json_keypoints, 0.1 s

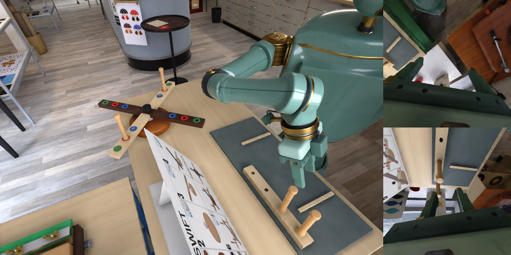R 556 -68 202, 10 36 -93, -95 30 1, 46. L 421 326 278, 0 0 -100, 0 100 0, 110. Base. Camera 909 -167 625, -63 -36 -69, -45 89 -5
{"right": {"points": [543.7, -111.0, 313.3, 587.7, -77.6, 201.7, 524.4, -57.5, 202.5]}, "left": {"points": [420.7, 326.2, 397.6, 420.6, 391.2, 277.6, 420.7, 261.2, 277.6]}, "base": [0.0, 0.0, 0.000]}

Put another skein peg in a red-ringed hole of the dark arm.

{"right": {"points": [556.2, -96.0, 294.0, 595.8, -60.5, 181.4, 530.4, -48.4, 181.8]}, "left": {"points": [420.5, 326.0, 397.7, 420.4, 390.9, 277.7, 420.6, 260.9, 277.7]}, "base": [0.0, 0.1, 0.000]}
